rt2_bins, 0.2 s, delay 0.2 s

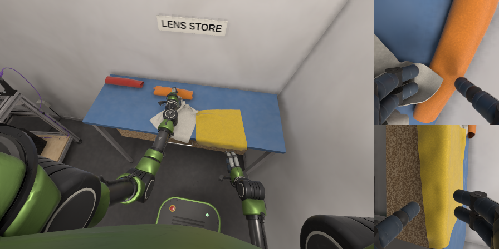R 398 -150 857, 88 28 -37, 36 11 93, 41, tips 0 -29 146, 12 28 147, -12 29 147. L 728 182 879, 77 0 -64, 62 24 74, 43, tips 0 31 146, 12 -30 147, -12 -30 147. Base. Camera 99 11 1630, 51 9 -86, 17 -99 0

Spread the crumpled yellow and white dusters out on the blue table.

0 128 128 128 128 128 128 173 128 128 128 128 128 128 128 128 128 128 135 128 126 128 130 165 128 128 128 128 128 128 128 128 128 128 128 128
